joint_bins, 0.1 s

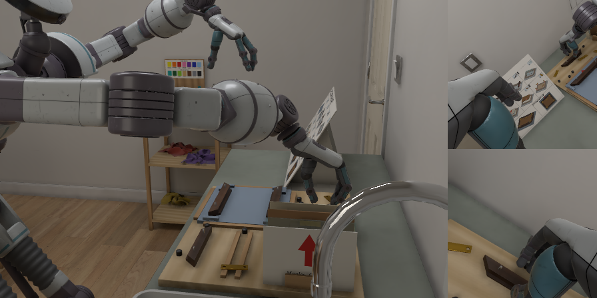R joints 122 19 -105 85 55 -65 81, 875 64 83, 4 0 -100, 100 -3 4, 31, tips 21 32 153, 30 84 155, 6 84 154. L joints 83 95 -27 119 98 -75 14, 553 475 371, 0 0 -100, -97 25 0, 119, tips 21 14 152, 30 -130 154, 6 -130 154. Torso joints 419. Base. Camera 855 -1153 574, -19 94 -29, 98 19 -2

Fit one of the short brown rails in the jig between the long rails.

127 128 128 126 128 129 127 68 128 128 128 128 128 128 128 128 128 128 128 128 128 128 128 128 255 128 128 128 128 128 128 128 128 128 128 128 128 128
